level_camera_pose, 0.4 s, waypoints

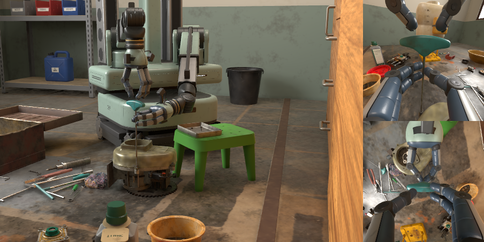R -151 220 1452, 0 100 0, 78 0 -62, 26, tips 0 -22 145, 12 21 146, -12 21 146. L -146 308 1456, -67 11 -74, -74 0 67, 0, tips 0 9 145, 12 -9 147, -12 -8 147. Camera 585, 0 21 98, 100 0 0
R462555613500600500578500438026t500500500i500500500m500500500 L463577614433511426426500567000t500500500i500500500m500500500

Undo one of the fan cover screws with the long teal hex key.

R462555613500600500492500400026i500500499m500501500 Lt500495498i500505498m500504499
